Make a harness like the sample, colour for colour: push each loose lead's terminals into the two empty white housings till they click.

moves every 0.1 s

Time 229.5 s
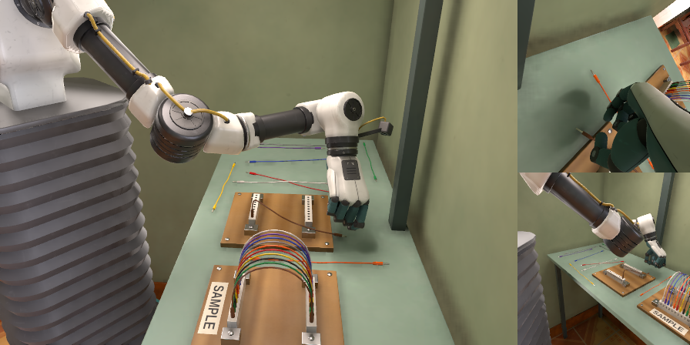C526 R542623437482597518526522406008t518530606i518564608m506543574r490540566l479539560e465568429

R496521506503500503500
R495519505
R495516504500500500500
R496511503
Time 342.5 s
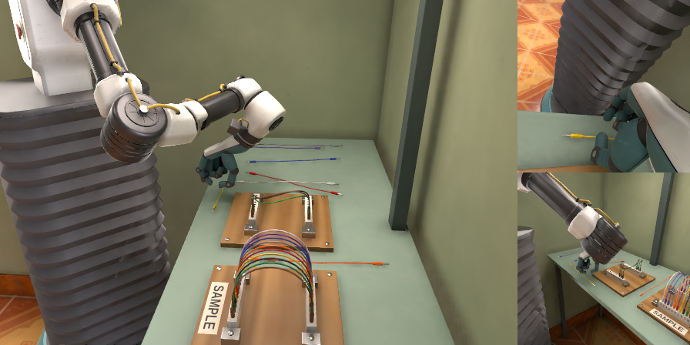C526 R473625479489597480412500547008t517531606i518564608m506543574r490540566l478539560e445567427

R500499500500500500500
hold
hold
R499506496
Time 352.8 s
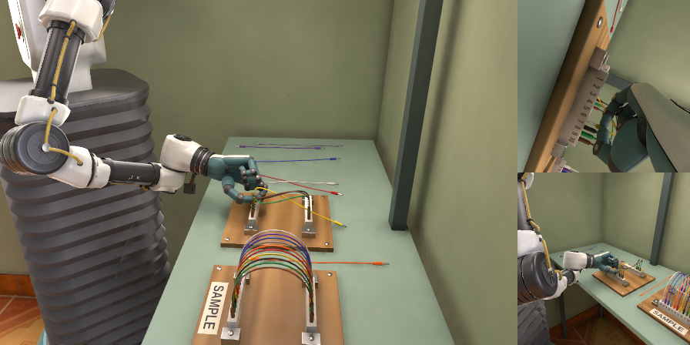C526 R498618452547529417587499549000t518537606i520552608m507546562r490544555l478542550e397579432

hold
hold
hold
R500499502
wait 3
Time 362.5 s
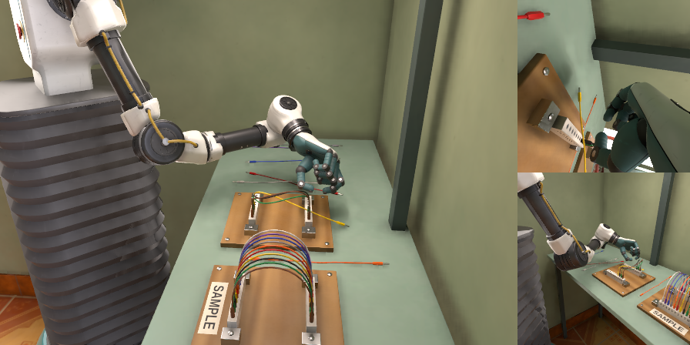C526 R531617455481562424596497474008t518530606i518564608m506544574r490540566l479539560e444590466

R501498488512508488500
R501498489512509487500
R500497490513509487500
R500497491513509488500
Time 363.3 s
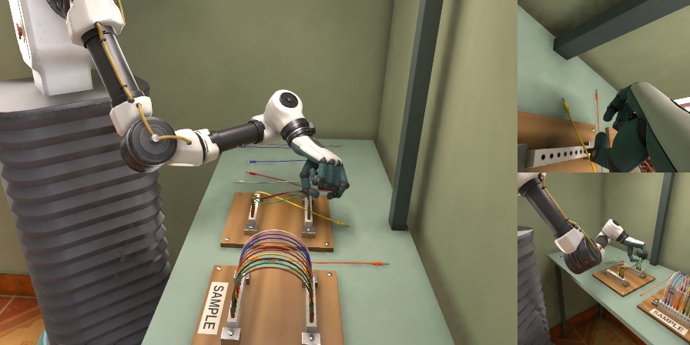C526 R533617448492589455582480447008t518530606i518564608m506544574r490540566l479539560e444584448

R500494497513510489500
R500493499514510490500
R499493500514510490500
R498493501514511491500
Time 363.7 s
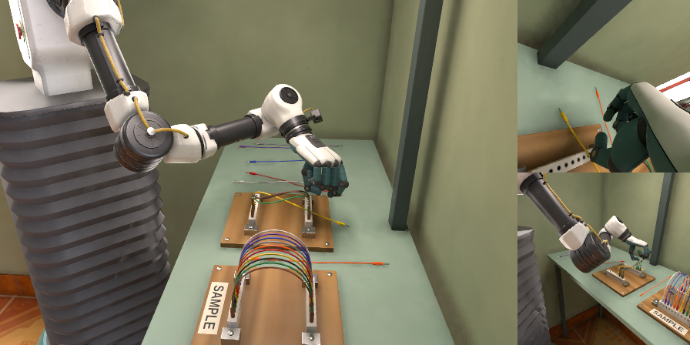C526 R533615448501596473570480432008t518530606i518564608m506544574r490540566l479539560e444579440

R497492502514512492500
R496492504514512492500
R495493505514512493500
R494493506514513494500
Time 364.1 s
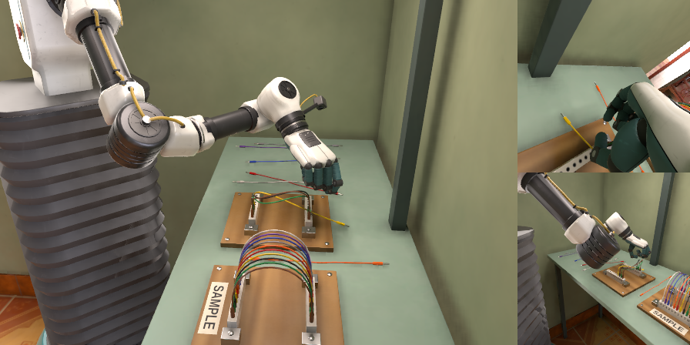C526 R532613450509599492556488418008t518530606i518564608m506544574r490540566l479539560e445571431

R493493507513513495500
R492494507511511496500
R493496506508509497500
R496497504504505499500
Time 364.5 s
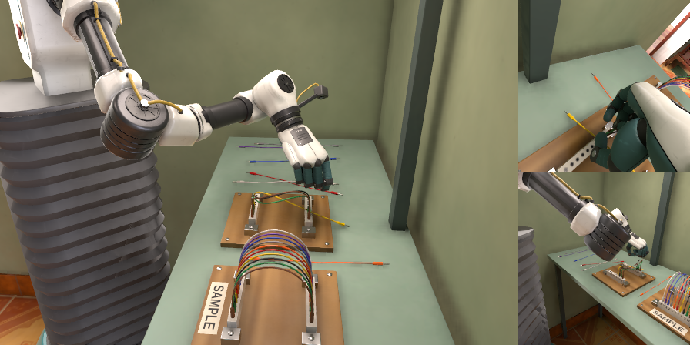C526 R530611453516599506542499409008t518530606i518564608m506544574r490540566l479539560e446564425

hold
hold
R500499501500500500500
hold
R505499496499502500500
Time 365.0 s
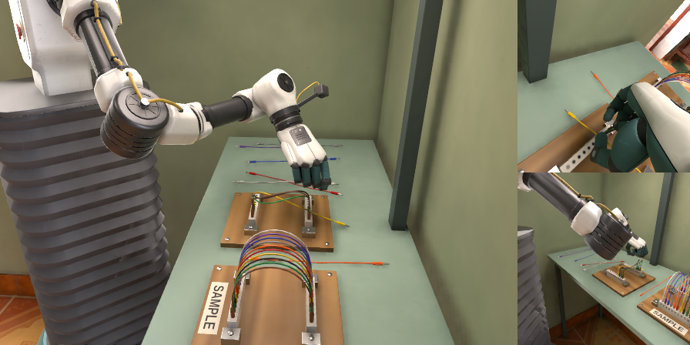C526 R530611453516599507540500408008t518530606i518564608m506544574r490540566l479539560e446564425

R514500487498505501500
R523503481497509502500
R528506478496511504500
R526510482497512508500
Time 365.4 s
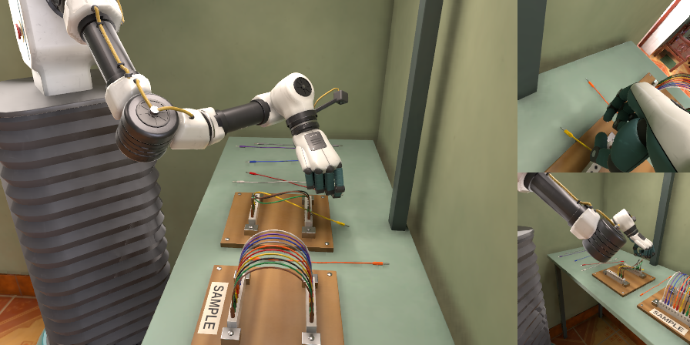C526 R538613446513599502530498405008t518530606i518564608m506544574r490540566l479539560e451570433

R521514489498511511500
R515517500500509513500
R509517510501506514500
R505517515501503513500
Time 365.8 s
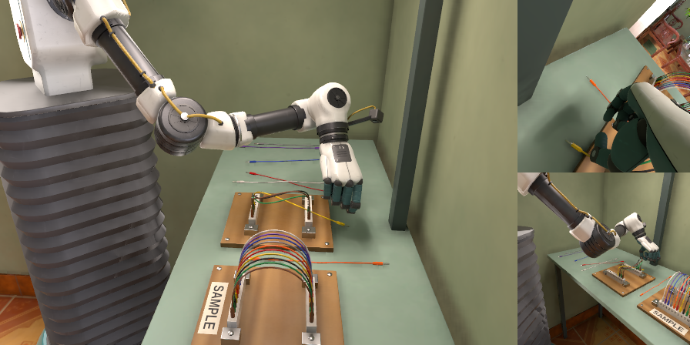C526 R544620444495600501518502402008t518530606i518564608m506544574r490540566l479539560e462575453

R501518516501502510500
R498518513501501507500
R497518508501500504500
R496517503
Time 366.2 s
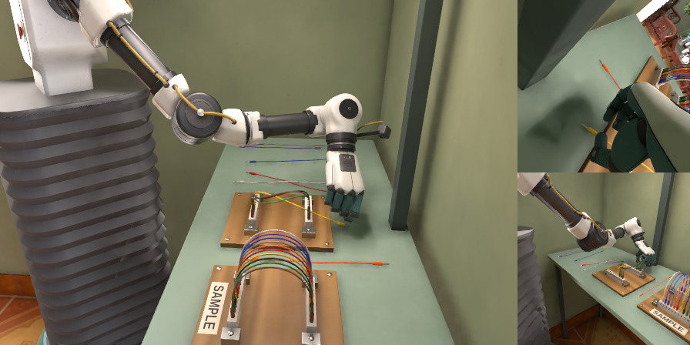C526 R544628449484599503515506401008t518530606i518564608m506544574r490540566l479539560e466576465

R496515502
R496511501
R497507501
R498504501
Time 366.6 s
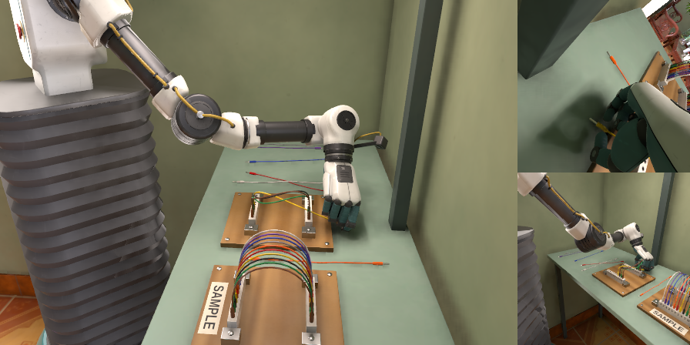C526 R543633450483599503516506401008t518530606i518564608m506544574r490540566l479539560e466577467

hold
hold
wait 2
R498497500
R498497499
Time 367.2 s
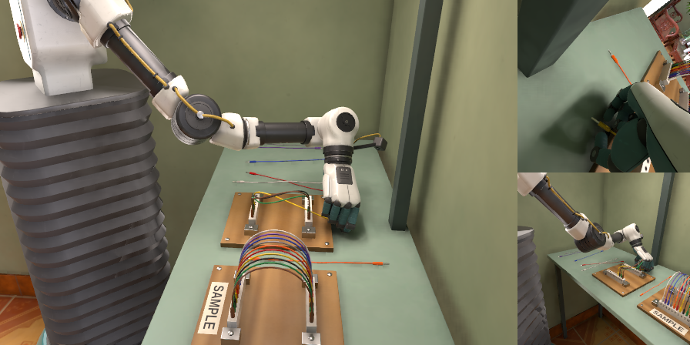C526 R543634450484599503516506401008t518530606i518564608m506544574r490540566l479539560e465577467

R498497499
hold
hold
hold
Rt500505500i501495500
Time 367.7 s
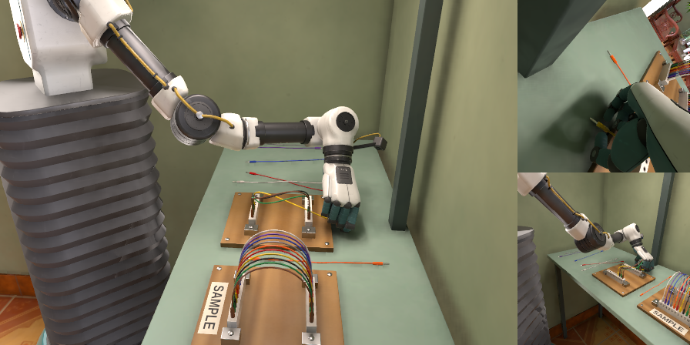C526 R543634450484599503516506401008t518531606i518563608m506544574r490540566l479539560e465577467

hold
Ri501495500
Ri501495500
Rt500501500i500495500
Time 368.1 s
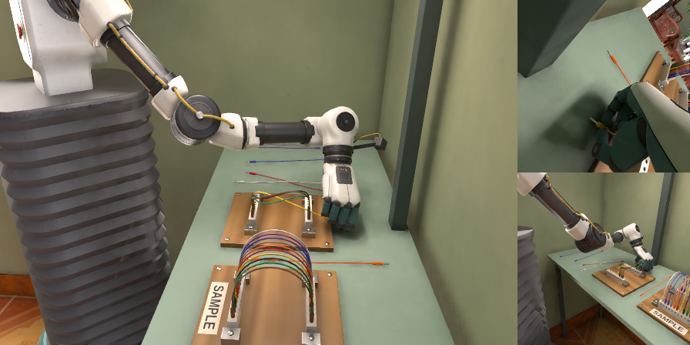C526 R543634450484599503516506401000t518536607i519557608m506544574r490540566l479539560e465577467

Rt500497500i500495500
Rt500498500i500499500
Rt501509495i502491494m500500498r500500499l500501499
Rt502519489i504484488m500500497r500500497l500500497
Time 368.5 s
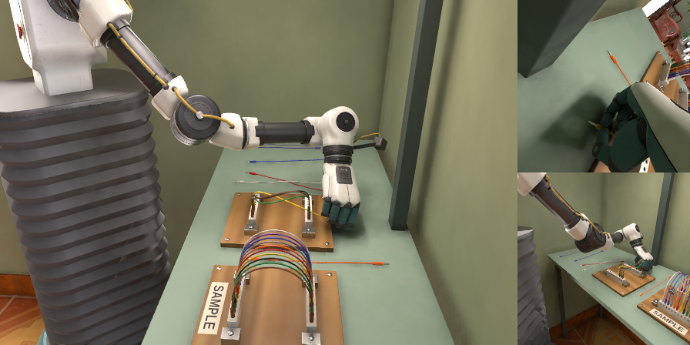C526 R543634450484599503516506401000t518536605i520552607m507544573r490540565l479539559e465577467

Rt503524485i504480484m500500497
Rt503522486m500500497r500500497l501500497
Ri505479484m500500497r500500497l501501497
Ri505479482m500500497
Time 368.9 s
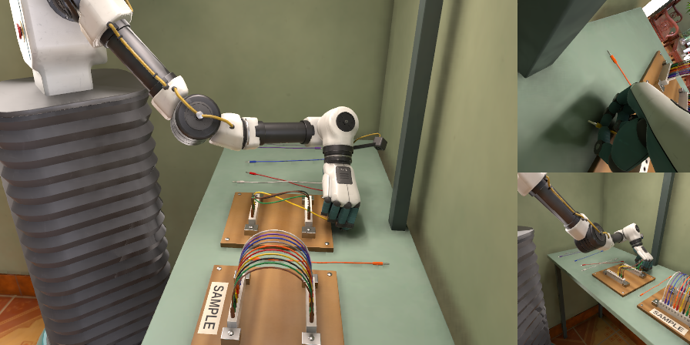C526 R543634450484599503516506401000t517539605i519553608m507544570r491540562l479539556e465577467

Rm500500497r500500497l500500498
Rm500500497l500500498
Rm500500497r499500497l500500498
R498496500
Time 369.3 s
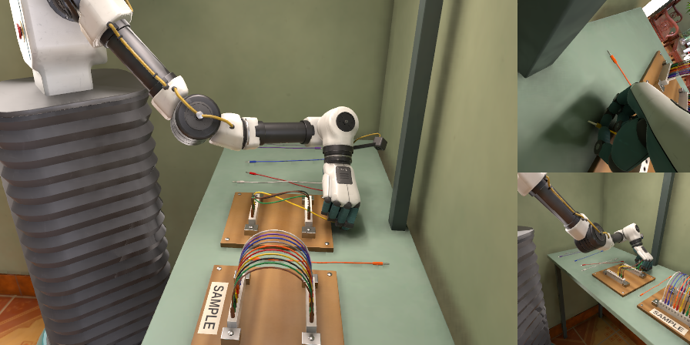C526 R543634450484599503516506401000t517539605i519553608m507544565r490540558l479540553e465577467

R498493500m500500497r500501498l500501499
R499489500
R499486500
R499488500i505478481m500501499r499502499l500501499
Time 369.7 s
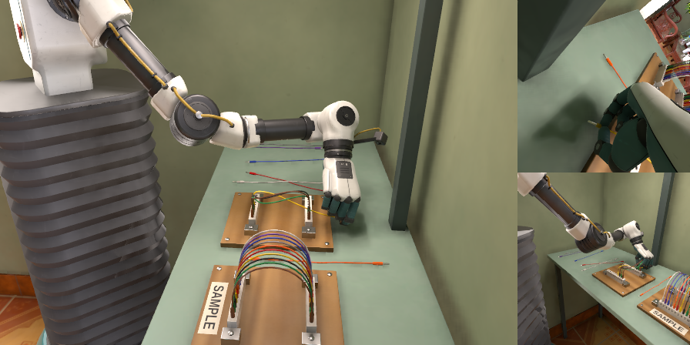C526 R543630450484599503516506401000t517539605i519553608m507544563r491541557l479541552e465577465

hold
R498496501
R499497501
hold
R499498500
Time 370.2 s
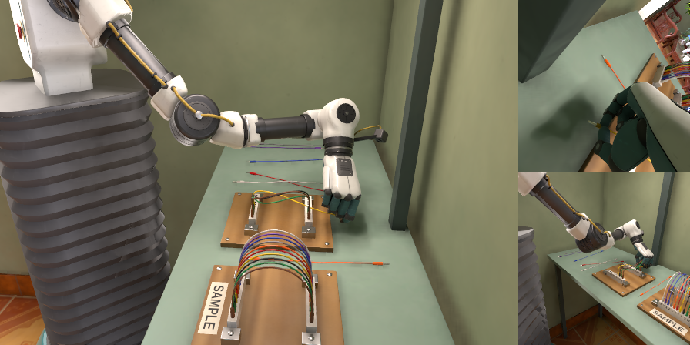C526 R543629450484599503516506401000t517539605i519553608m507545562r490542556l478542551e465577465

R498497500500499500500
R498492500499498500500
R498486501497495501500
R498484501495492502500
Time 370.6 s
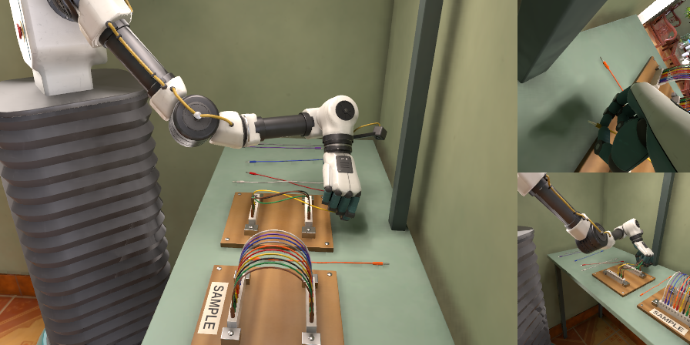C526 R543627450483599501519504402000t517539605i519553608m507545562r490542556l478542551e465577464

R497485502494489503500i505478480r500501499
R496488502492486503500
R495490502491485503500
R495491503490484504500
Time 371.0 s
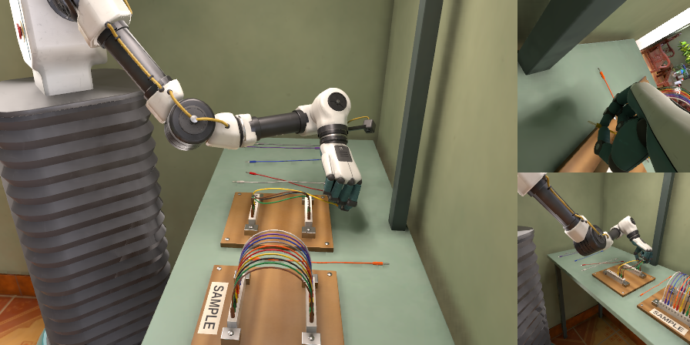C526 R541622450480597487536495407000t517539605i519553608m507545562r490543556l478542551e462579464

R495491503489484505500
R494491504489485505500
R494490504489485505500
R493490504489486505500
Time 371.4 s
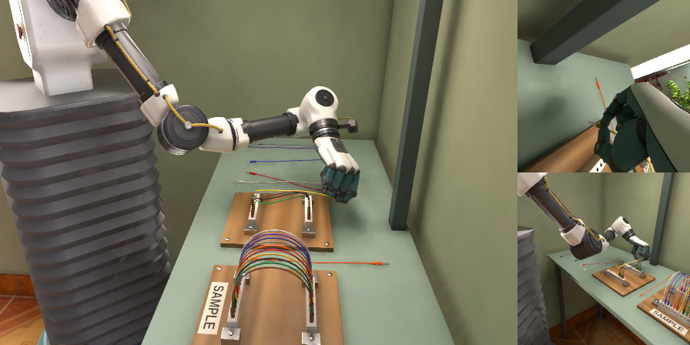C526 R540619450478592468556485419000t517539605i519553608m507545562r490543556l478542551e458582465

R493489504488486505500t504520487
R493488504487486505500
R492488504487487506500
R492489504488488507500
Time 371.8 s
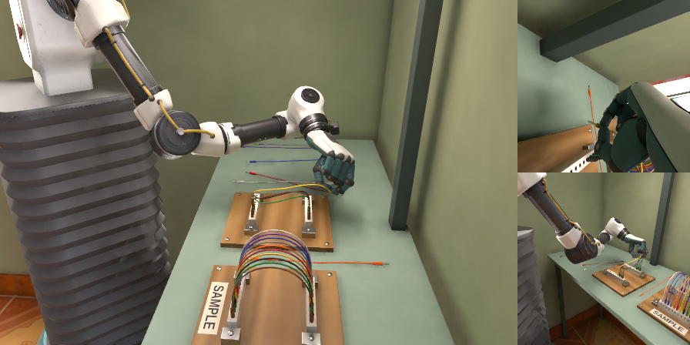C526 R537614451479583448572477435000t517539605i519552608m507545562r490543556l478542551e453586465

R491490504488488507500
R491493503488488508500
R491496501487488509500
R492499500488489509500
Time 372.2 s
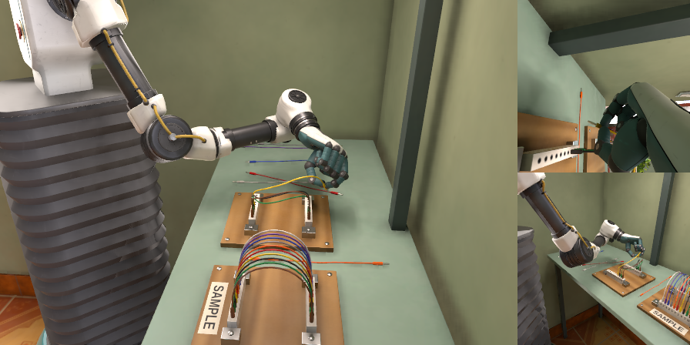C526 R534611451481570431585477452000t517539605i519552608m507545562r490543556l478542551e449588466

R491501500488489510500
R491502500488489511500i506478479
R491502500488490511500
R491501500488490511500
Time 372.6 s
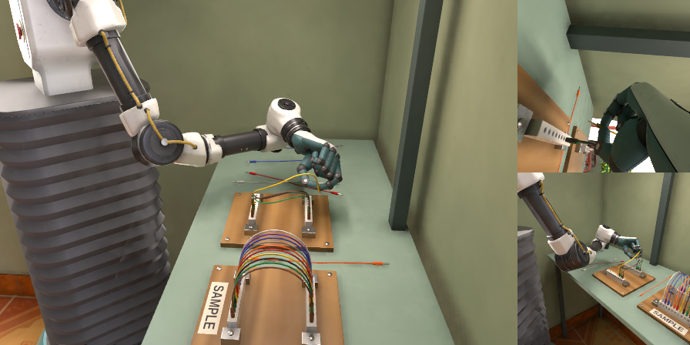C526 R531612451483554418594483470000t517539605i519553608m507545562r490543556l478542551e444590465

R491501500488490511500
R492502500488490510500
R492502500489492509500
R494504499491493508500
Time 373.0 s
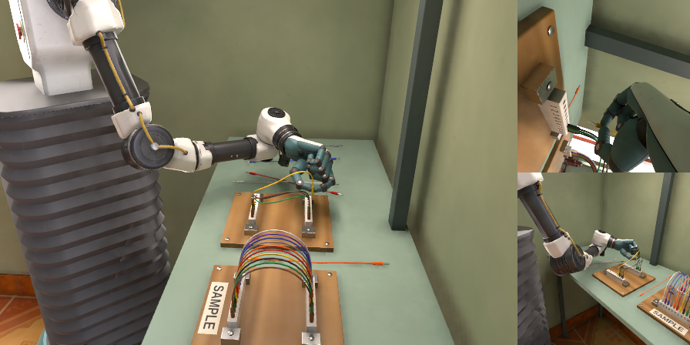C526 R528612450488537408599494485000t517539605i519553608m507545562r490543556l478542551e439592464

R495507498493495507500
R496509497495496504500
R497510497497498502500
R498509498
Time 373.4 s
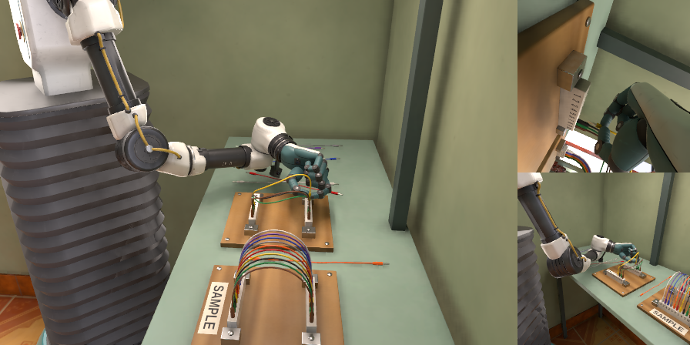C526 R527615449491530405600500490000t517539605i519553608m507545562r490543556l478542551e436593463

R499506499
R499503500t505520488
hold
hold
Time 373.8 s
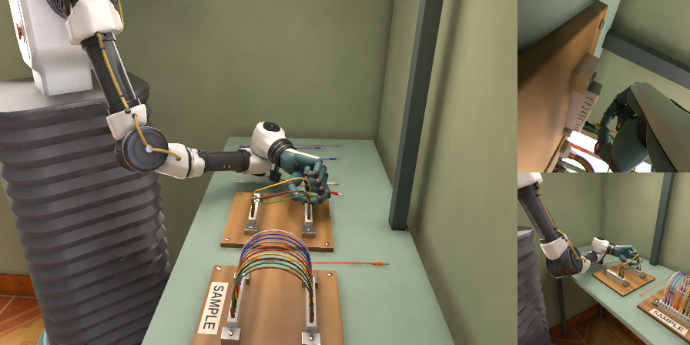C526 R526618448491529405600500490000t517538605i519552608m507545562r490543556l478542551e436593464

hold
hold
hold
R500498501
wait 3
R500501501
R500502501
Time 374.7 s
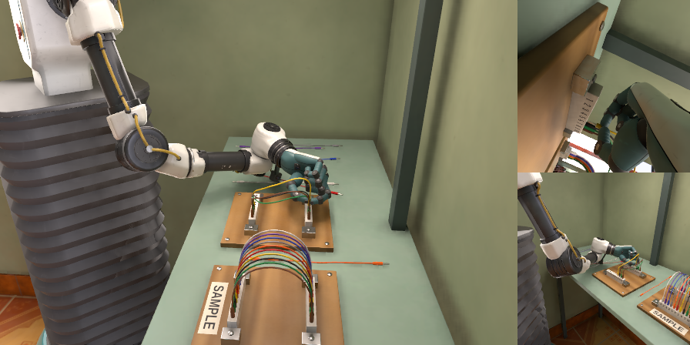C526 R527619449491529405600500490000t517538605i519552608m507545562r490543556l478542551e436593464

R500502501
R499502501
hold
Rt505520489i506478478
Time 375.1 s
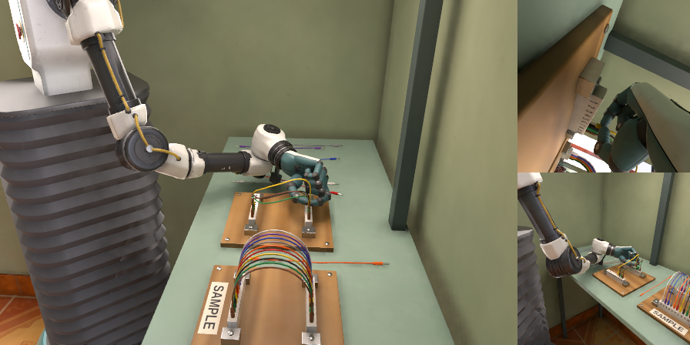C526 R527620449491529405600500490000t517538605i519552608m507545562r490543556l478542551e436593465

hold
hold
R500502502502500500500
R501504502503500500500
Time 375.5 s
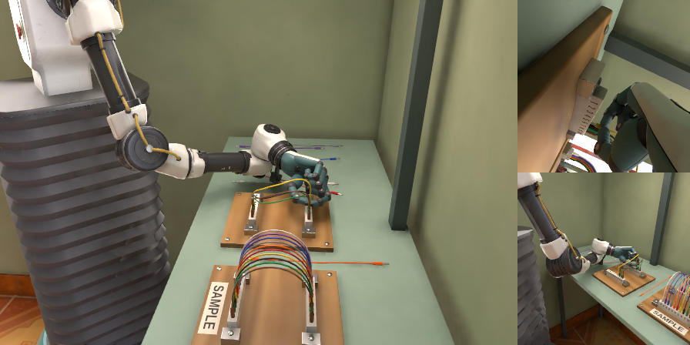C526 R527620449491530405600500490000t517538606i519552608m507545562r490543556l478542551e436593465

R501505502504500500500
R500504502503500500500
R500504502
R500503502501500500500
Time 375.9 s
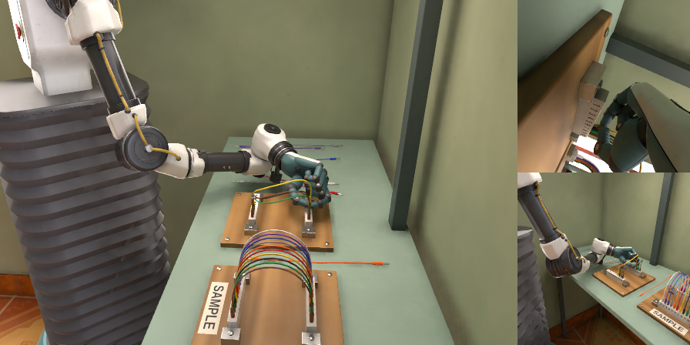C526 R527621449491533406600500490000t517538606i519552608m507545562r490543556l478542551e436593464

hold
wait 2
Ri506478476
Rt504518490i506479479
R500500501t502508496i503489492
